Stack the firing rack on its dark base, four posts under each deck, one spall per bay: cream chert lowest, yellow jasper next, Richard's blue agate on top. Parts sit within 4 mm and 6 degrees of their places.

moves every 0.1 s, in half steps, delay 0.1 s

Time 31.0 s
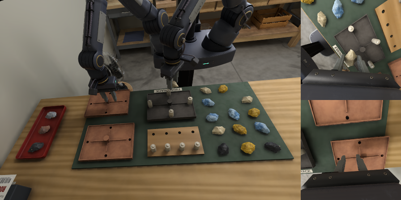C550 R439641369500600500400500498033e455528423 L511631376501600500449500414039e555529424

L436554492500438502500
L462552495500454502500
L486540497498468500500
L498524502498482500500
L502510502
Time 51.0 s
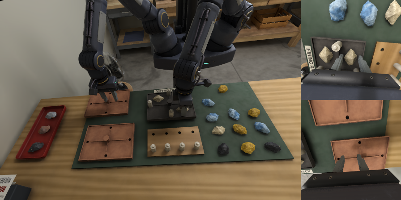C550 R439641369500600500400500498039e455528423 L523649355500600500502500400047e554541408

L526430482500498500500
L547438466500492500500
L566458451500486500500
L575482445500482500500
L580502442500480500500
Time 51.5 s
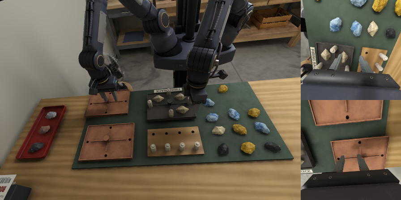C550 R439641369500600500400500498039e455528423 L534635346500600500509500400053e562535408

L580520444500482500500
L575528445500482500500
L566532451498480500500
L556532460498480500494
L537526474500482500500
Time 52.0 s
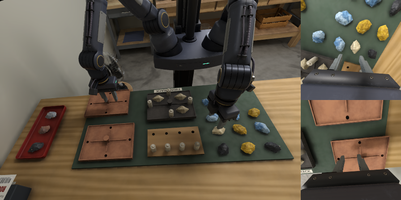C550 R439641369500600500400500498039e455528423 L553641332500600500527500404053e569541398

L523520486500486500500
L509510496498492500506
L504504501
L502500502
hold
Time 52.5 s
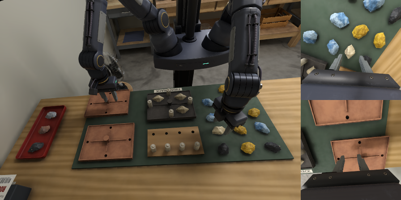C550 R439641369500600500400500498039e455528423 L557645328500600500535500406053e571545394

hold
R490494508 L505516507500502500500
R476490518 L506534511
R464488528 L504542509
R460490529 L501538504
R467498524 L502532502
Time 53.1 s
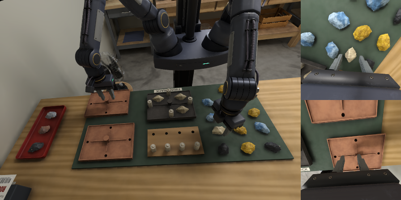C550 R434640373500600500400500498039e454527426 L558651330500600500534500406053e570547393

R481506515500498500500 L502520502500502500460
R495508505 L502506500500502500460
L502500502500500500460
hold
R502498502 L502498502500500502460
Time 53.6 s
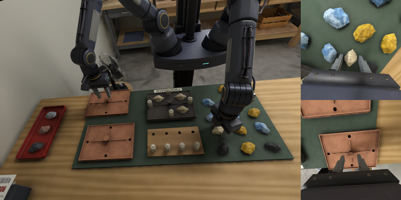C550 R429641376500600500400500497039e453528427 L558656330500600500534500406041e570550391

hold
L502498500500500500500
hold
hold
hold
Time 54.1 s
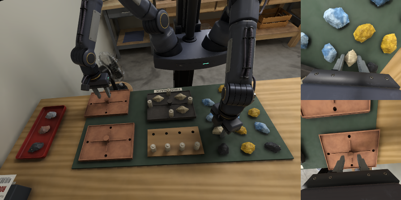C550 R429641376500600500400500498039e453528427 L558656330500600500534500406039e570550391

R504530503 L502486502
R504558503500500502461 L499472504500502500500
R503552505 L486462508500514500500
R502526502 L473456513500530500500
R502510502 L460454519500548500500
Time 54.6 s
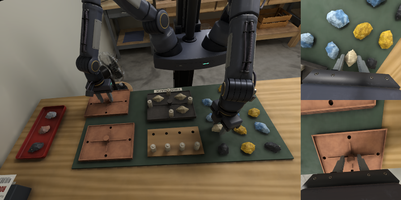C550 R429651376500600500400500497039e450531423 L555650330500600500526500404039e570547393

L453458522500560500500
L449462523500576500500
L447462523500590500500
L447466525502594500500
L445470524502592500500
